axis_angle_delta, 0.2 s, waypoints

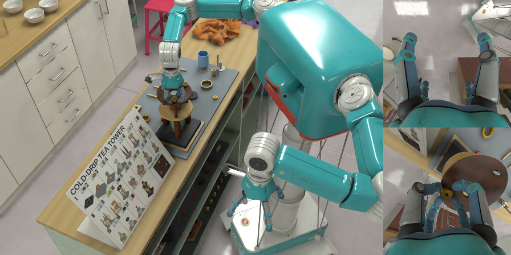R 439 -223 1070, 0 0 -100, -81 -59 0, 31, tips 0 -22 123, 22 0 123, 0 22 123, -22 0 123. L 405 398 1213, 0 0 -100, 0 -100 0, 126, tips 0 73 123, 73 0 123, 0 -73 123, -73 0 123. Base. Camera 710 884 2118, -20 -65 -73, -94 34 -5

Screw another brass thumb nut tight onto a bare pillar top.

right position: 0.0 0.0 -0.1; rotation: 0.00 0.01 1.00 11.9; gripper: 3.1; thumb: 0.0 0.1 0.0; index: 0.0 0.0 0.0; middle: 0.0 0.0 0.0; ring: 0.0 0.0 0.0
left position: 0.0 0.0 0.0
base: 0.0 0.0 0.0
